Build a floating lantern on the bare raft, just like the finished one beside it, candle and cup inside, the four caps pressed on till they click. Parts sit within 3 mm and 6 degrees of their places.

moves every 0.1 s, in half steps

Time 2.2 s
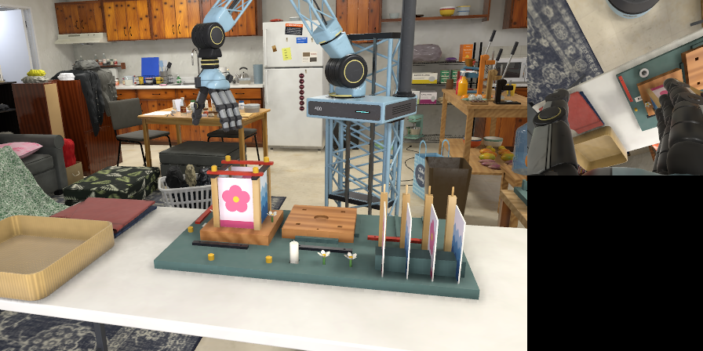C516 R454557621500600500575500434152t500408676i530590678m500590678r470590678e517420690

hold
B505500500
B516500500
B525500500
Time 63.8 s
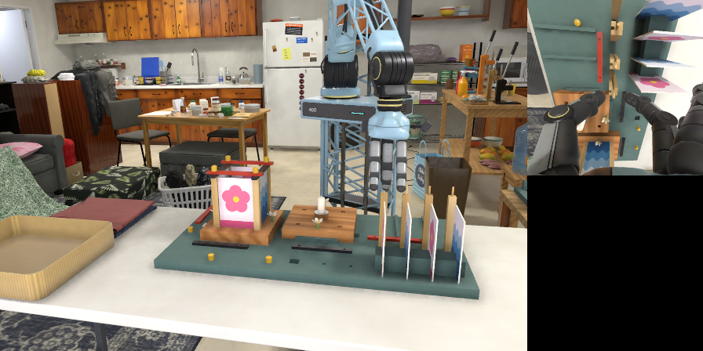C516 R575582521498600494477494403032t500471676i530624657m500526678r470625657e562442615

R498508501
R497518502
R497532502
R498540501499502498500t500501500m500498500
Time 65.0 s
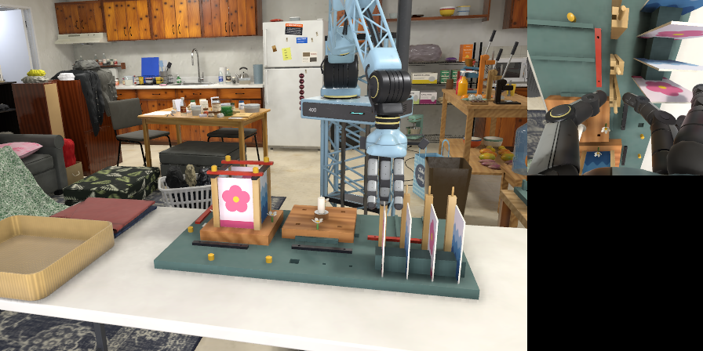C516 R574593522499600494477494403027t500473676i530624657m500523678r470622659e562448611

Rt500505500
Rt500505500m500495500
Rt500505500m500496500
Rt500505500m500496500
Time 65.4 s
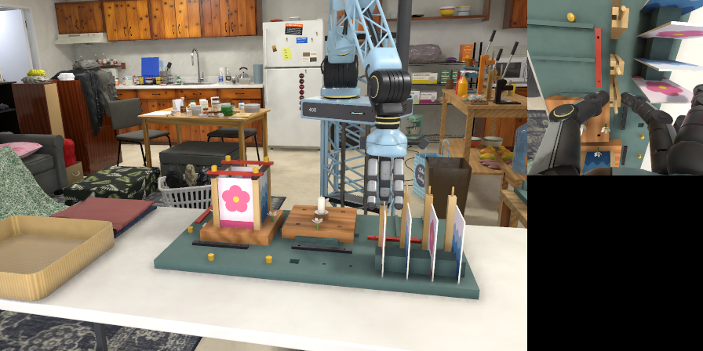C516 R574593522499600494477494403016t500478676i530625657m500518678r470622659e562448611

Rt500501500m500499500
Rt500509496i500496503m500485494r500501499
Rt500518491i500493506m500471485r500497502
Rt500525487i500493506m500462478r500493505
Rt500524488i500492506m500464479r500492506
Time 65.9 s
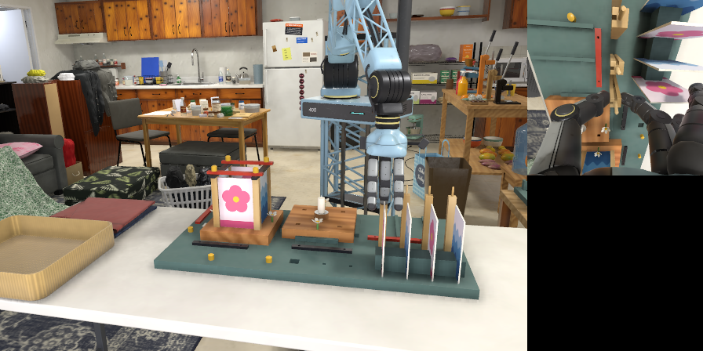C516 R574593522499600494477494403012t500481675i530620660m500516677r470618663e562448611

R500496500t500524489i500492506m500463480r500495504
R500490500i500492506r500498501
R498478501i500492505
R498470501i500492505r500499500
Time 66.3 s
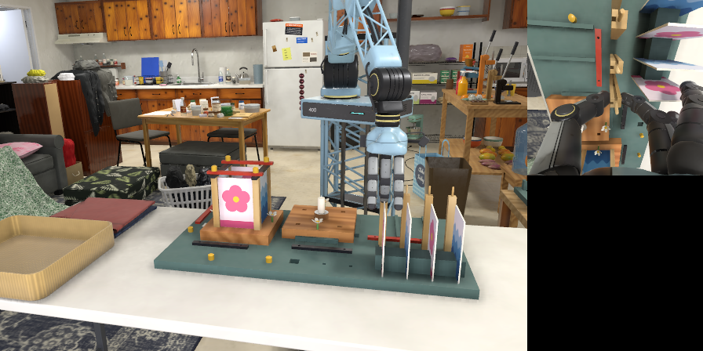C516 R574592521499600494477494403011t500482675i530611667m500516677r470608670e562446612

R500470500i500492505r500495503
R500476500i500492505r500493504
R500484500i500491504r500493504
R500490500
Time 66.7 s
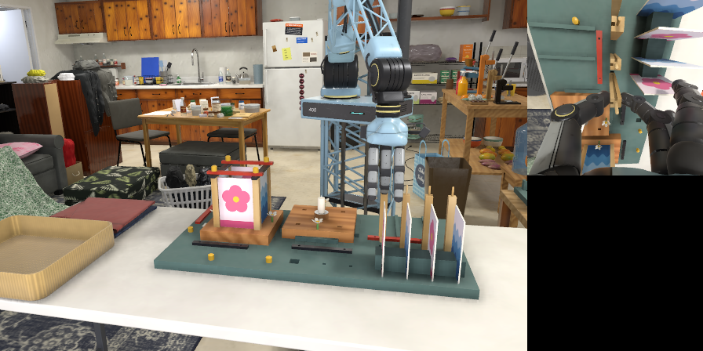C516 R574586522499600494477494403011t500482675i530600674m500516677r470602673e562444614

Ri500495502r500496502
hold
hold
R495492506i500499501r500498501
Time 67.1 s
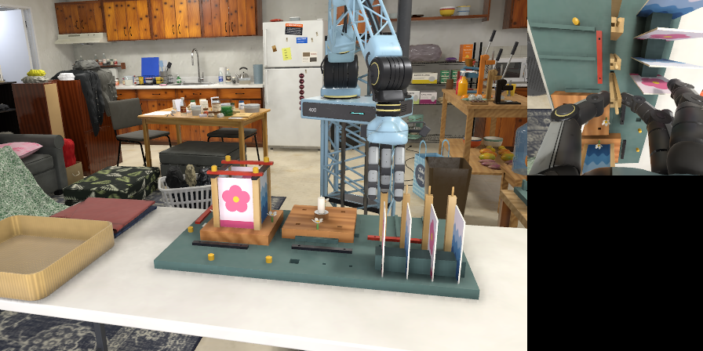C516 R574585522499600494477494403011t500482675i530595676m500516677r470599675e562444614

R491484514
R478478528
R464476543e473468534
R447476553
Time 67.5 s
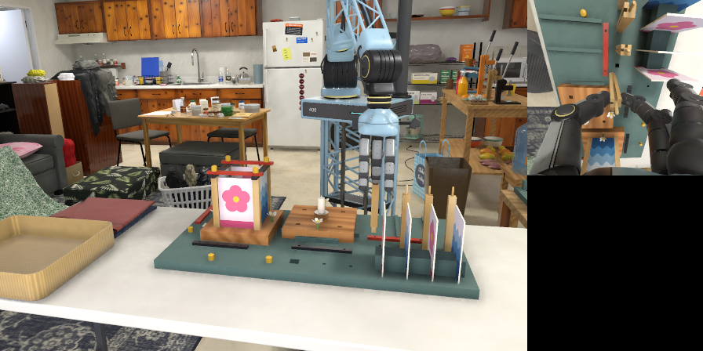C516 R570581527499600494477494403011t500482675i530595676m500516677r470598675e559438620

R436478558
R430480557
R426486551500500500500
R418492544
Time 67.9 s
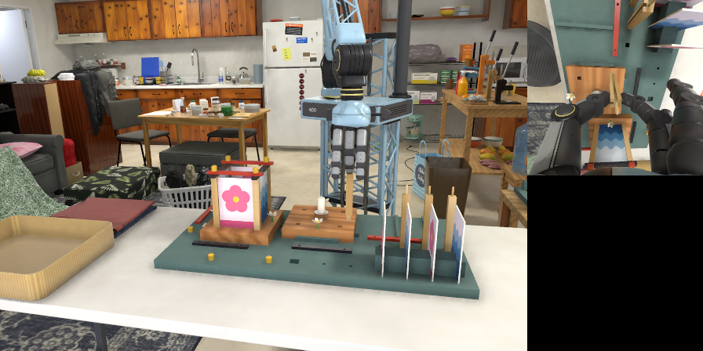C516 R553577541499600493477493403011t500482675i530595676m500516677r470598675e552431630

R415496536
R414500528500500500500
R411504520
R413508513
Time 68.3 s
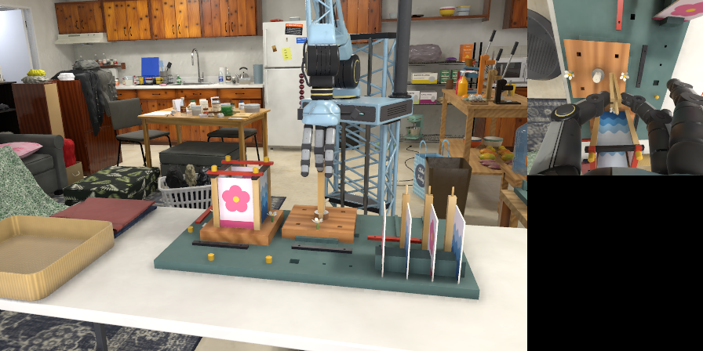C516 R536577546499600493477493403011t500482675i530595676m500516677r470598675e543429635

R417510505500502500500
R434510501
R452508498498500501500
R473506497
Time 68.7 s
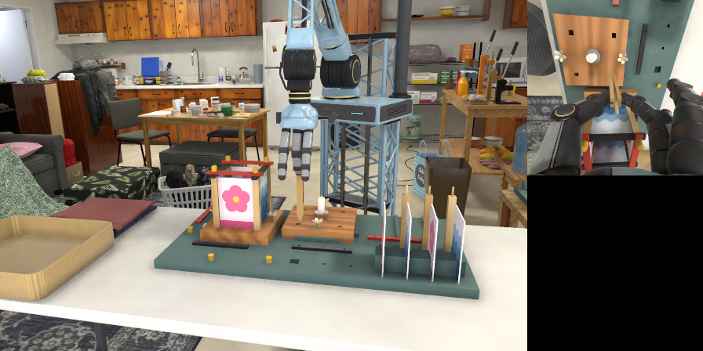C516 R521580547499600492477492403011t500482675i530595676m500516677r470598675e535431635

R487502499
hold
hold
hold
R503504500
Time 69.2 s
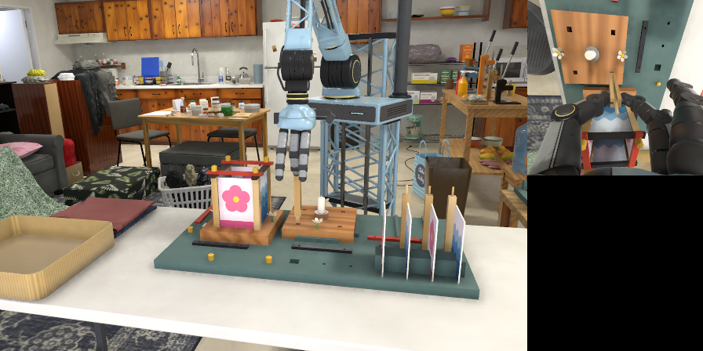C516 R520580547498600492477492403011t500482675i530595676m500516677r470598675e534432635

R503510500501498502500
R503512500
R502512499
R498510501
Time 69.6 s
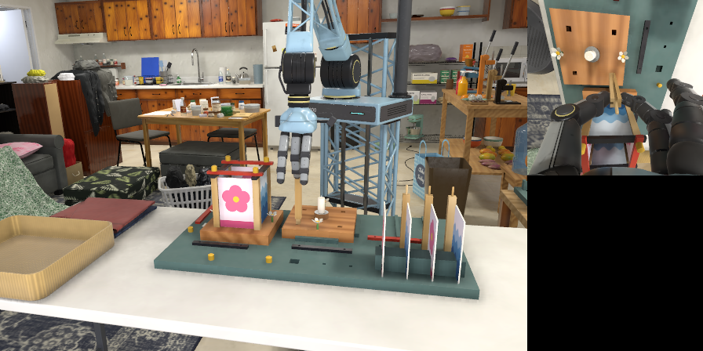C516 R520582546498600493478493403011t500482675i530595676m500516677r470598675e535433634

R498506501
hold
hold
R500508500
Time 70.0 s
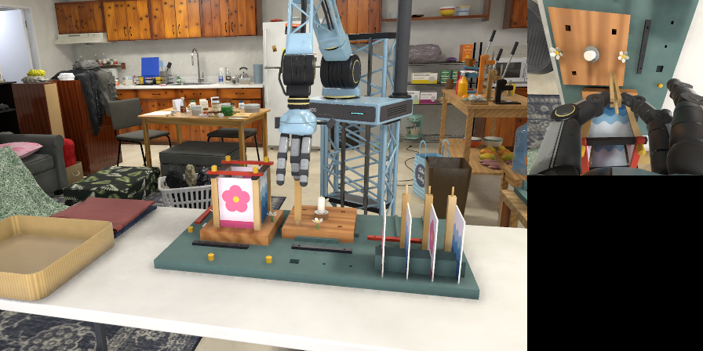C516 R520583547498600493478492403011t500482675i530595676m500516677r470598675e534433633

R500516500
R500516500
R501510502t500518493m500471486r500499500
Rt500506498m500489496
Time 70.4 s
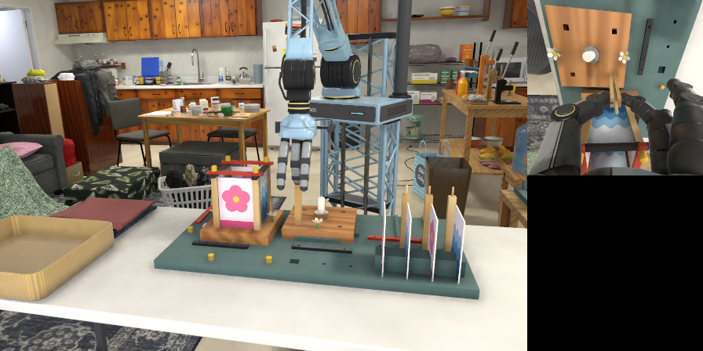C516 R520586547498600493478493403011t500482675i530595676m500516677r470597676e534435632

Rt500499500m500500501r500501500
Rm500501500r500501500
hold
Rt500500499m500500499
Rt500498499m500502499
Rt500493500i500510495m500506500r500509495
Rt500491500i500517491m500508500r500515491
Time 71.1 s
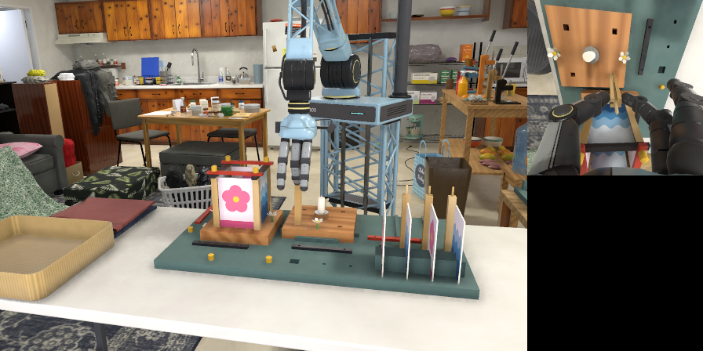C516 R520586547498600493478493403020t500478675i530596676m500520677r470599675e534435632

Rt500494501i500517490m500505501r500520487
Rt500498501i500516489r500517488
Ri500514490r500511491
Ri500511491r500507494
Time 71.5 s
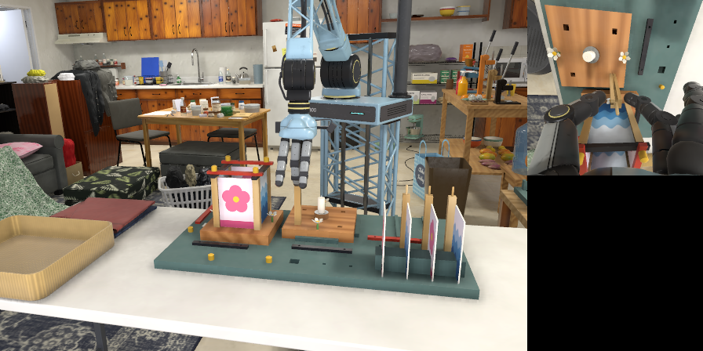C516 R520586547498600493478493403030t500472676i530618663m500526678r470621661e534435632

Rr500504496
Ri500503497
R500496500t500499500m500501500r500503497
R506482498i500501499
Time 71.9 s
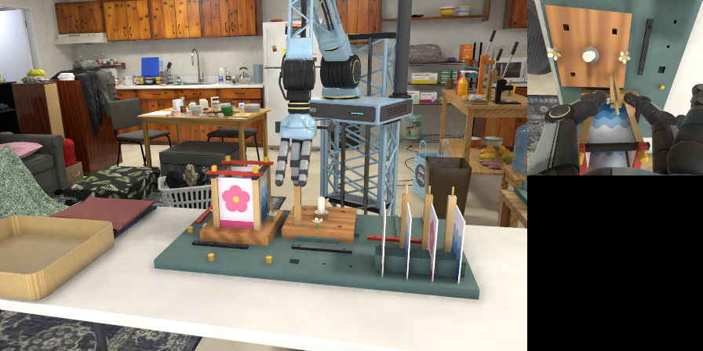C516 R520586547498600493478493403030t500472676i530624657m500526678r470621660e534435632

R514464495r500503497
R535458487
R556460479
R579466470r500503497
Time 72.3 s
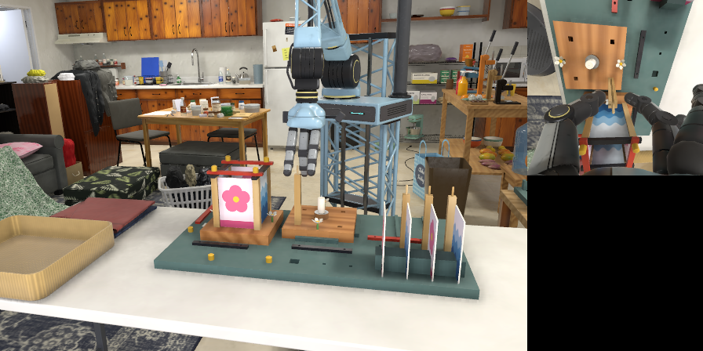C516 R528578544498600493478492403032t500472676i530624657m500526678r470620661e539431634

R595472464
R602480461r500503497
R604486460502500499500r500503497
R605492461r500503497
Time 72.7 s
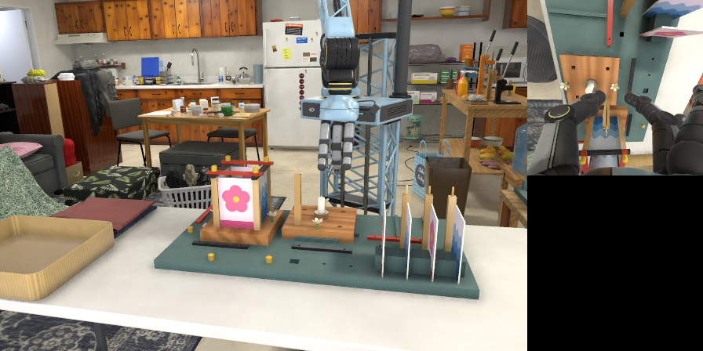C516 R549573535498600493477493403032t500472676i530624657m500526678r470618663e550431630

R605498461r500503497e541516471
R605502461
R604506460r500505496
R605508461
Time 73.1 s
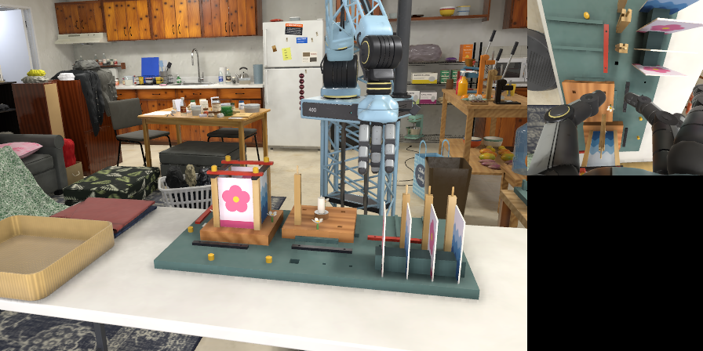C516 R572573526498600494477494403032t500472676i530624657m500526678r470616664e560435622

R605510461502500499500r500505496
R597514464r500505496
R587516467r500504496
R568516475
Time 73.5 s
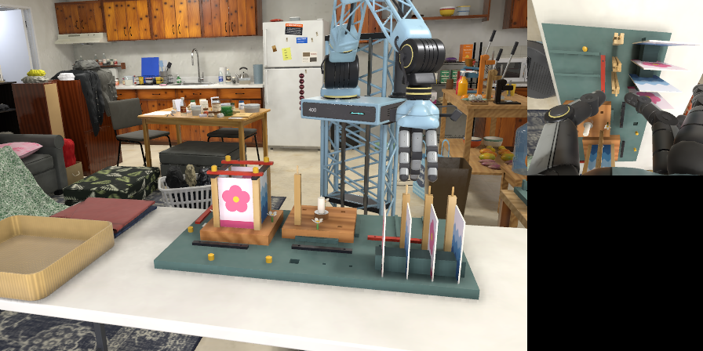C516 R594576518498600495477495403032t500472676i530624657m500526678r470622660e571442615

R549516482r500504496
R526518488
R512520496
R504518499
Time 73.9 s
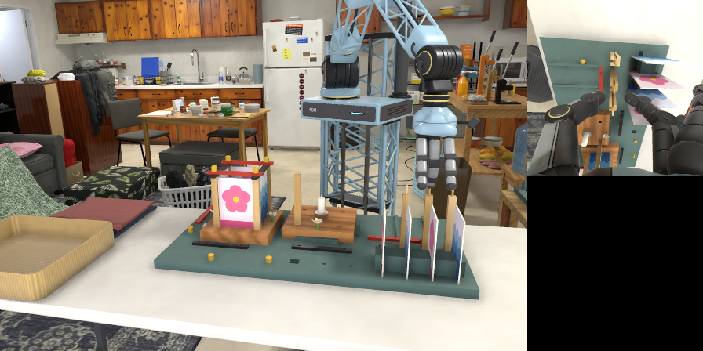C516 R601580515499600495477495403032t500472676i530624657m500526678r470621660e575447611

R500514500
R498510501
R498506501
hold
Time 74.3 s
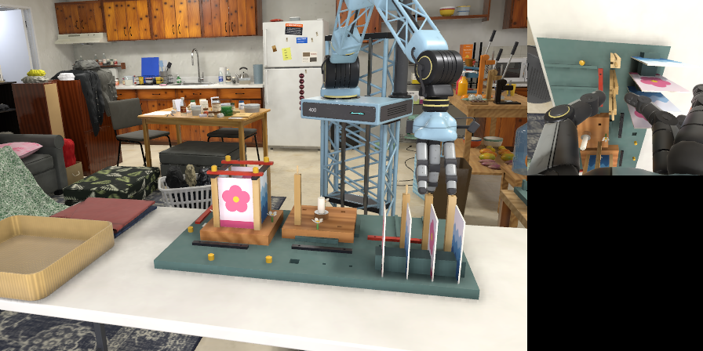C516 R601583515499600495477495403032t500472676i530624657m500526678r470621660e575448610

R500502500
R500500500
hold
hold
hold
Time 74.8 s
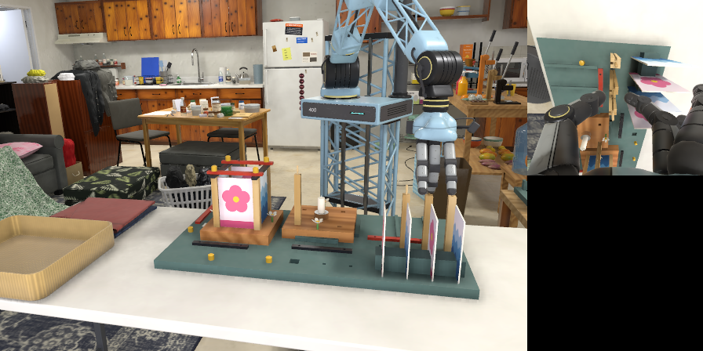C516 R601583515499600495477494403032t500472676i530624657m500526678r470621660e575448610

R500508500
R500518500
R498532501
R498538501t500502500m500498500r500503497
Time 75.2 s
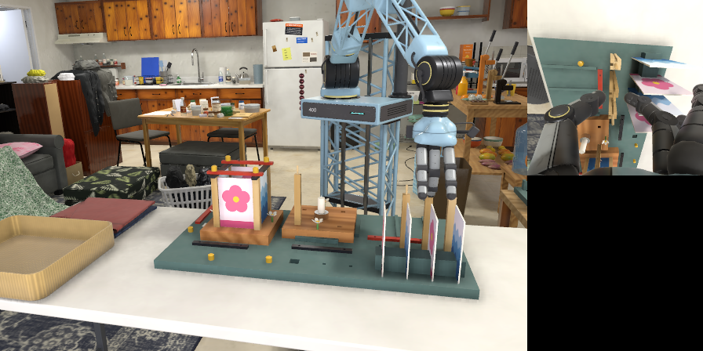C516 R601587515499600495477495403032t500472676i530624657m500526678r470621660e576450609

R498534501t500503499i500499501m500496499
R500526500t500502500i500501500m500499500
R500518500r500503497
R498508501
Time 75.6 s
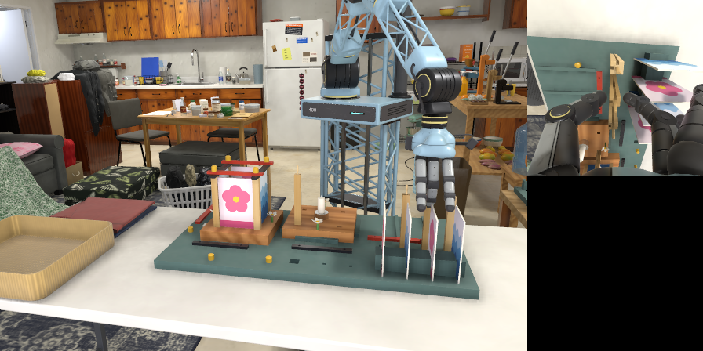C516 R601593515499600495477495403028t500474676i530625656m500524678r470620661e576453606

Rr500503497
Rr500503497
R500500500t500502500m500498500r500505495
Rt500505500m500495500
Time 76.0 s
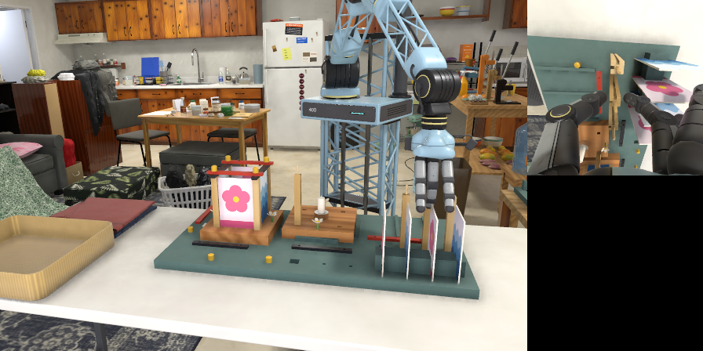C516 R601593515499600495477495403028t500474676i530625657m500525678r470618662e576453606

hold
Rt500505500m500495500
Rt500505500m500495500
Rt500505500m500495500
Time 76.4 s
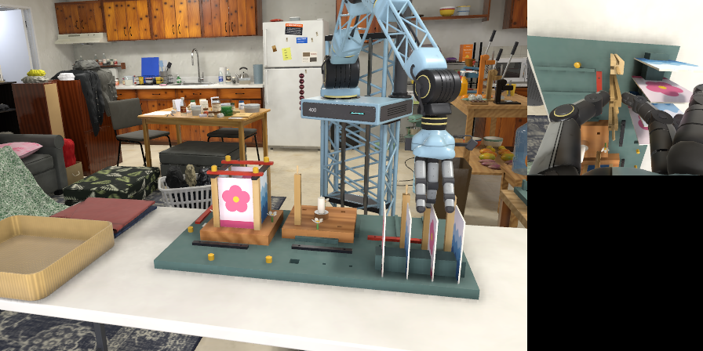C516 R601593515499600495477495403018t500479676i530625657m500520678r470619662e576453606

Rt500501500m500499500
Rt500509496i500497502m500485494r500504496
Rt500518492i500494505m500471486r500501499
Rt500525487i500493506m500462478r500497502
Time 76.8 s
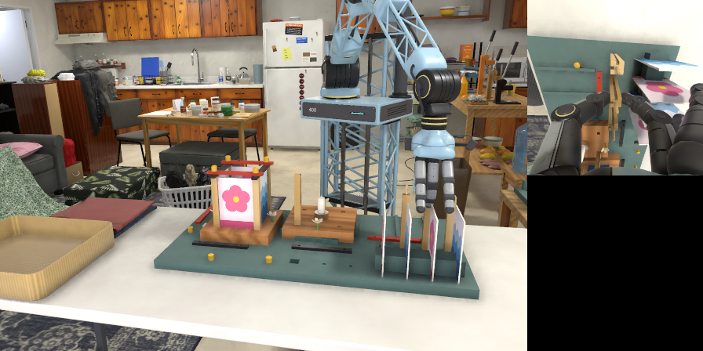C516 R601593515499600495477495403012t500482675i530621660m500517678r470617664e576453606

R500498500t500524488i500492506m500463479r500495504
R500494500t500525488i500492506m500463479r500495504
R501488502i500492506r500497502
R500480503i500492505
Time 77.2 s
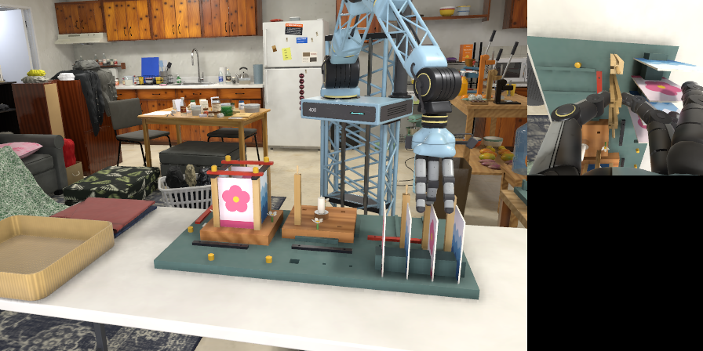C516 R601592515499600495477494403011t500482675i530612667m500516677r470610669e576452607

R498472501i500492505r500498501
R500472500i500492505r500497502
R500476500i500492505r500496502
R500484500i500492505r500496502
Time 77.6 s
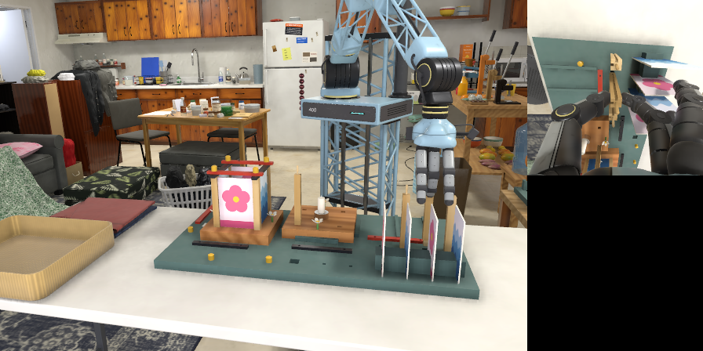C516 R601586515499600494477494403011t500482675i530602673m500516677r470606672e576450609

R500488500
Rr500496502
Ri500499500r500495503
R498500501
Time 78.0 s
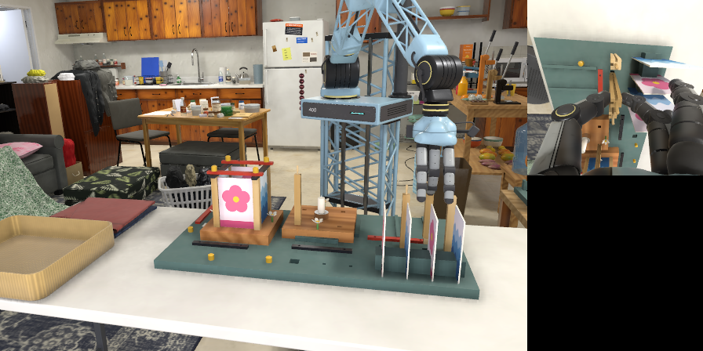C516 R601585515499600495477494403011t500482675i530598676m500516677r470602673e576449609

hold
Ri500498501
hold
R498498504
R497494510500496500500
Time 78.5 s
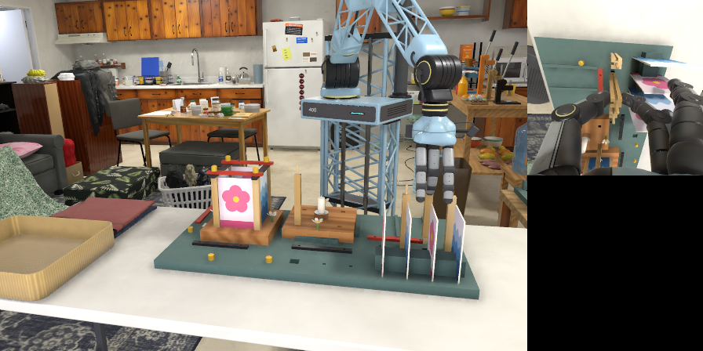C516 R601585515499600495477495403011t500482675i530596676m500516677r470599675e576449610

R493490525500486500500
R484488546500476500500
R474486563499464498500
R465482575499452498500
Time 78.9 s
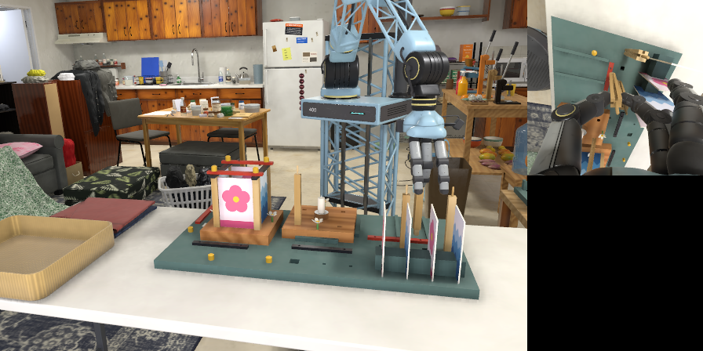C516 R598583524500600494495494400011t500482675i530596676m500516677r470599675e571442615

R456480576500446500500
R450480571500442500500
R444482560502442499500e423472541
R438482547502442499500
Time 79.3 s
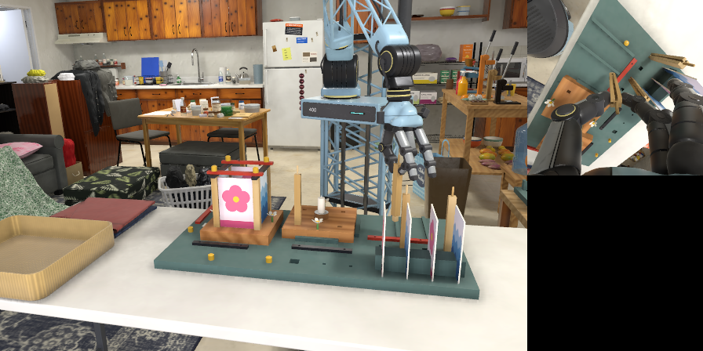C516 R588579540502600493537493408011t500482675i530596676m500516677r470599675e557433626

R430484533502442499500
R428484523502442499500
R423486509502442499500
R417490498500442500500
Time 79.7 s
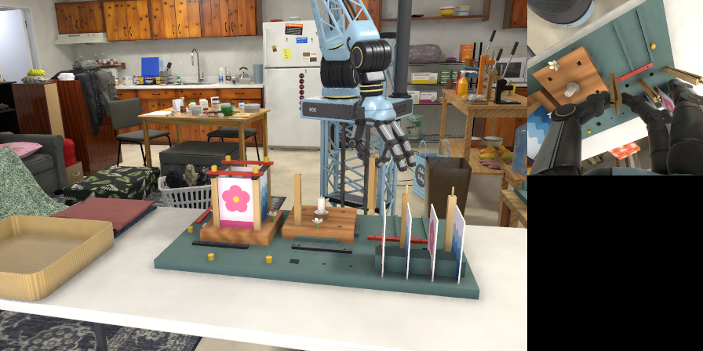C516 R570575545506600495578492437011t500482675i530596676m500516677r470599675e541431632

R415494488500444500500
R417496481502448499500
R428502478502458499500
R444508477500468500500
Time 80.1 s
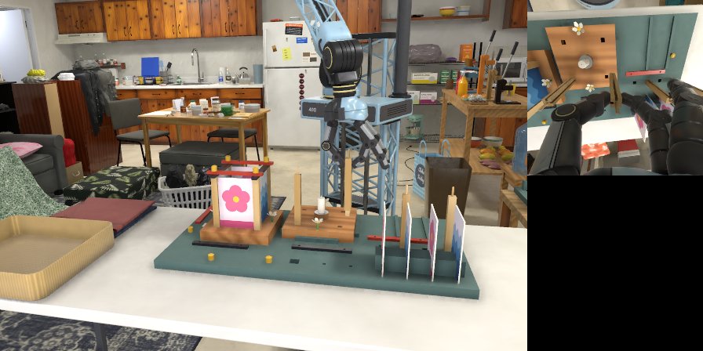C516 R553575541507600498595492469011t500482675i530596676m500516677r470599675e525438634

R464512481500478500500
R480516490500488500500
R492520499
R498518501498500501500
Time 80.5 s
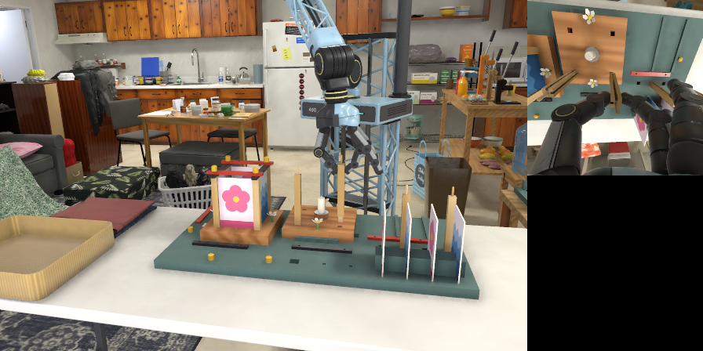C516 R549579539508600498597492477011t500482675i530596676m500516677r470599675e520442632

R501512502
R500506500
hold
hold
hold
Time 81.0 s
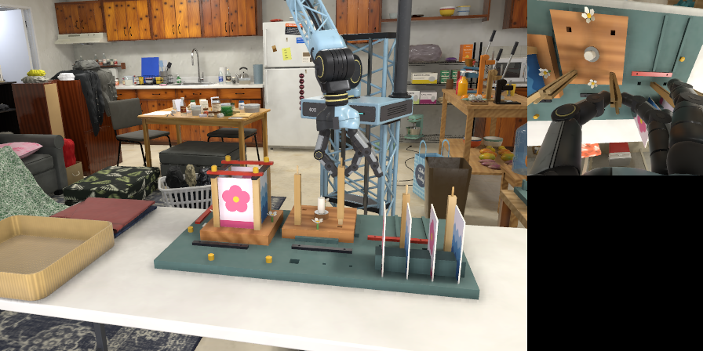C516 R549580539507600498597492477011t500482675i530596676m500516677r470599675e520443631

R500504500
R498508501498502501500
R498512501
R501512502500500500500
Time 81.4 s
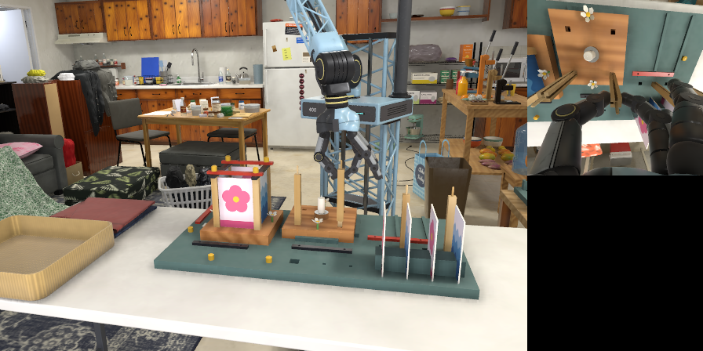C516 R549581539507600497597493476011t500482675i530596676m500516677r470599675e521443631

R500510500
hold
hold
R500500500
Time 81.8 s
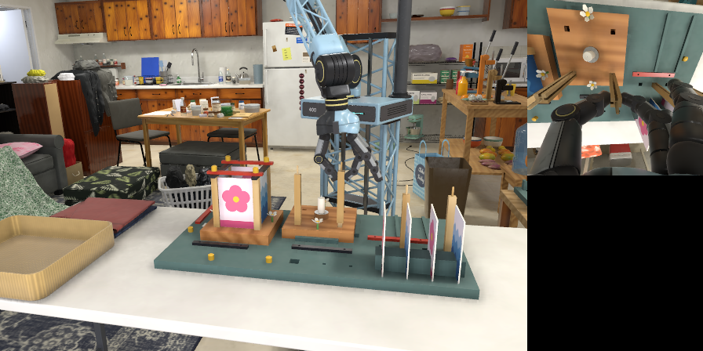C516 R549583539507600497597492476011t500482675i530596676m500516677r470599675e520444630

hold
hold
R498504501
R498508501
